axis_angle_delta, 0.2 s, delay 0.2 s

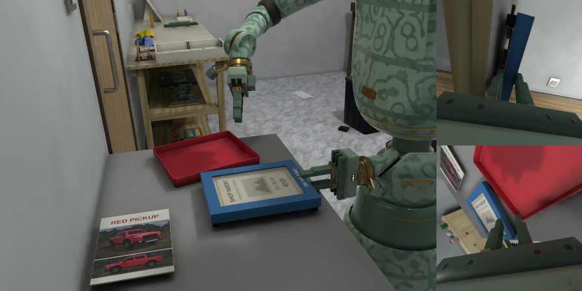R 466 -110 122, 23 57 -79, -30 -73 -62, 24. L 370 114 31, 100 -6 -2, 2 -3 100, 23. Base. Camera 716 830 506, -18 -88 -43, -97 23 -6

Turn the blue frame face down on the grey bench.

right position: -0.1 0.0 0.0
left position: -0.9 1.5 4.3; rotation: 0.99 -0.17 0.01 26.7; gripper: 0.0
base: 0.0 0.0 0.0
